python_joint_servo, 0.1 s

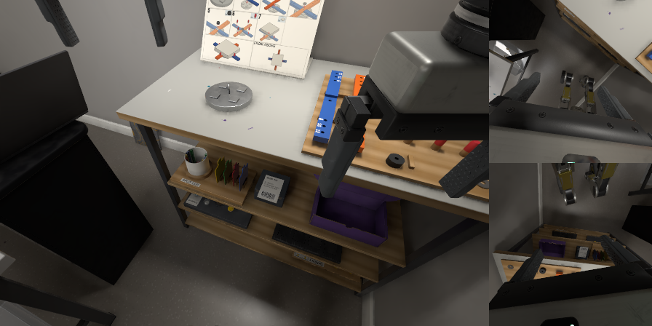R joints 94 38 -53 134 -57 115 -75, 241 -139 223, 0 0 -100, 0 100 0, 110. L joints 134 35 -109 89 -56 98 -130, 432 171 287, 0 0 -100, 0 -100 0, 110. Torso joints 377. Base. Head 0 48. Camera 117 0 388, 67 0 -75, 0 -100 0
right.servo_j([1.647, 0.658, -0.920, 2.346, -1.000, 1.999, -1.305])
right.gripper.move(0.110)
left.servo_j([2.332, 0.615, -1.907, 1.552, -0.970, 1.716, -2.265])
left.gripper.move(0.110)
torso.move(0.377)
base.move(0.000, 0.000, 0.000)
head.move(0.003, 0.843)

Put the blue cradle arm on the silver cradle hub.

right.servo_j([1.648, 0.656, -0.920, 2.346, -0.999, 1.999, -1.303])
left.servo_j([2.331, 0.615, -1.907, 1.550, -0.970, 1.718, -2.266])
base.move(0.005, 0.000, 0.037)
